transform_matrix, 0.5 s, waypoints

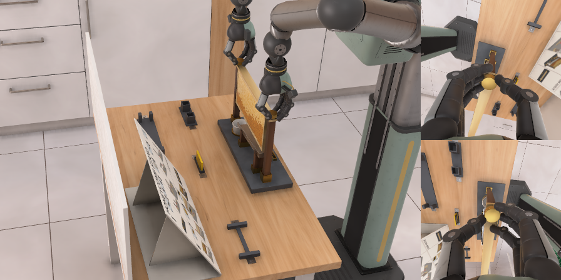R 387 -219 285, -5 -1 -100, -98 -17 5, 22, tips 0 -17 144, 23 15 146, 0 22 147, -23 3 142. L 388 115 283, -6 -1 -100, 98 18 -6, 18, tips 0 16 143, 23 -5 142, 0 -20 147, -23 -18 146. Base. Camera 986 1497 1266, -23 -78 -59, -97 26 3
right matrix: 0.170 -0.984 -0.047 0.387 -0.986 -0.169 -0.011 -0.219 0.002 0.048 -0.999 0.285; gripper: 0.022; thumb: 0.000 -0.017 0.144; index: 0.023 0.015 0.146; middle: 0.000 0.022 0.147; ring: -0.023 0.003 0.142
left matrix: -0.185 0.981 -0.058 0.388 0.983 0.184 -0.010 0.115 0.001 -0.059 -0.998 0.283; gripper: 0.018; thumb: 0.000 0.016 0.143; index: 0.023 -0.005 0.142; middle: 0.000 -0.020 0.147; ring: -0.023 -0.018 0.146
base: 0.000 0.000 0.000

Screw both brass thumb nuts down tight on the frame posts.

right matrix: -0.204 -0.978 -0.049 0.389 -0.979 0.204 0.008 -0.221 0.002 0.050 -0.999 0.284; gripper: 0.007; thumb: 0.000 0.003 0.135; index: 0.023 0.000 0.140; middle: 0.000 0.004 0.141
left matrix: -0.177 0.983 -0.057 0.388 0.984 0.177 -0.009 0.114 0.001 -0.058 -0.998 0.283; gripper: 0.003; thumb: 0.000 -0.004 0.133; middle: 0.000 -0.003 0.141; ring: -0.023 -0.004 0.141
